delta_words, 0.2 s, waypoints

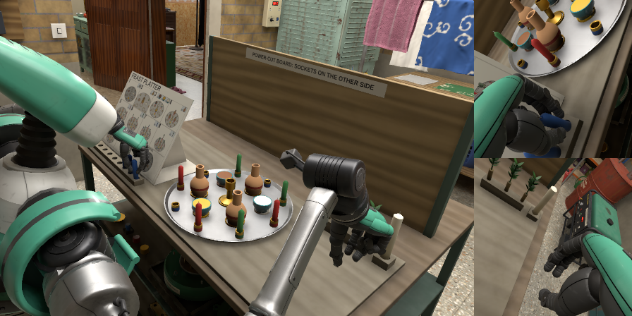R 221 412 472, 0 100 -1, 83 1 56, 23, tips 15 28 124, 24 66 125, 6 66 125, -10 40 66, -22 39 59. L -284 555 986, -1 100 0, -100 -1 -1, 9, tips 15 -33 125, 24 -58 125, 6 -56 125, -10 -40 65, -22 -39 59. Base. Camera 620, 3 45 89, 100 -7 0

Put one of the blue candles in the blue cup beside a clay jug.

R right 0 close 1t500500500i500500500m500500500r500500500l500500500 L up 16 close 9t502487496i499505498m500507497r500500497l501500497 B500500500
